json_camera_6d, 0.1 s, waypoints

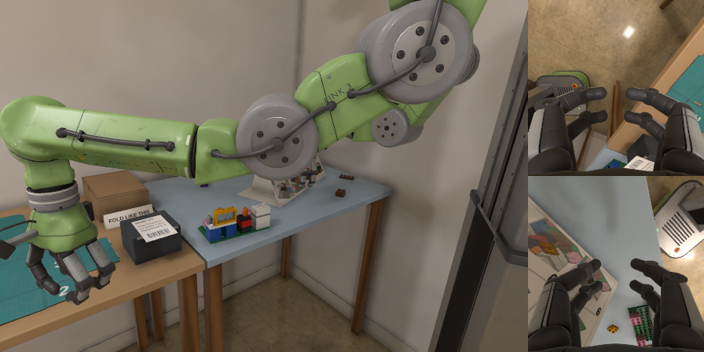R 130 15 1077, -4 94 33, 31 32 -89, 41, tips 19 -28 147, 18 29 146, -18 29 147, -18 -29 146. L -296 180 490, -2 94 33, -91 -16 38, 23, tips 19 19 130, 18 -20 130, -18 -19 131, -18 19 131. Base. Camera 467, 3 -94 -34
{"right": {"position": [0.130, 0.015, 1.077], "rotation": [0.950, -0.069, 0.305, 0.311, 0.324, -0.894], "gripper": 0.041, "thumb": [0.019, -0.028, 0.147], "index": [0.018, 0.029, 0.146], "middle": [-0.018, 0.029, 0.147], "ring": [-0.018, -0.029, 0.146]}, "left": {"position": [-0.296, 0.180, 0.490], "rotation": [-0.413, 0.295, -0.862, -0.911, -0.157, 0.382], "gripper": 0.023, "thumb": [0.019, 0.019, 0.130], "index": [0.018, -0.020, 0.130], "middle": [-0.018, -0.019, 0.131], "ring": [-0.018, 0.019, 0.131]}, "base": [0.000, 0.000, 0.000]}

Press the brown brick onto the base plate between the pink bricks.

{"right": {"position": [0.163, 0.014, 1.105], "rotation": [0.886, -0.130, 0.446, 0.463, 0.310, -0.830], "gripper": 0.041, "thumb": [0.019, -0.029, 0.147], "index": [0.018, 0.029, 0.146], "middle": [-0.018, 0.029, 0.147], "ring": [-0.018, -0.029, 0.146]}, "left": {"position": [-0.296, 0.181, 0.489], "rotation": [-0.421, 0.298, -0.857, -0.907, -0.162, 0.390], "gripper": 0.022, "thumb": [0.019, 0.019, 0.130], "index": [0.018, -0.019, 0.130], "middle": [-0.018, -0.019, 0.130], "ring": [-0.018, 0.019, 0.130]}, "base": [0.000, 0.000, 0.000]}
